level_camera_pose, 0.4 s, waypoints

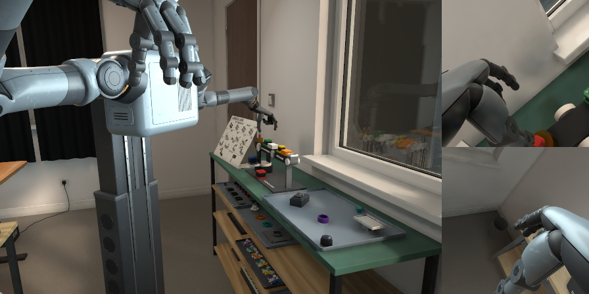R -81 -6 424, 0 100 0, 76 0 -65, 96, tips 17 -13 122, 29 106 123, 6 107 125, -18 107 121. L 253 274 1722, 9 100 3, -98 9 -15, 46, tips 17 -4 122, 27 -89 124, 6 -44 75, -13 -40 67. Base. Camera 515, 0 21 98, 100 2 0
R480498356500600500576500435096t500500500i500500500m500500500r500500500 L563569681509600503402509485046t500500500i500500500m500500500r500500500 B500500500

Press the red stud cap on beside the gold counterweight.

L560569680507600502401507492028t500487486i499515485
